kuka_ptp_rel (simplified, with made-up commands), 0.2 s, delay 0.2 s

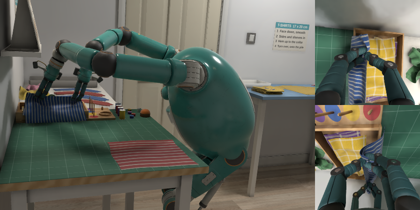R joints 141 26 -96 79 96 -75 -28, 560 99 97, 34 -2 -94, -32 94 -14, 0, tips 0 -11 142, 12 3 142, -12 -2 145. L joints 117 52 -71 79 -109 80 -16, 708 137 109, 47 2 -88, 31 -94 14, 0, tips 0 0 144, 12 -10 147, -12 -14 144. Torso joints 350. Base. Camera 215 1538 412, -1 -98 -22, -100 0 6

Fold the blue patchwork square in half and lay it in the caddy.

R: PTP_REL {A1 -0.56, A2 1.26, A3 -0.73, A4 1.40, A5 -1.24, A6 0.29, A7 0.03}
L: PTP_REL {A1 -0.16, A2 -1.97, A3 -0.18, A4 -1.60, A5 -0.80, A6 -1.00, A7 0.68}
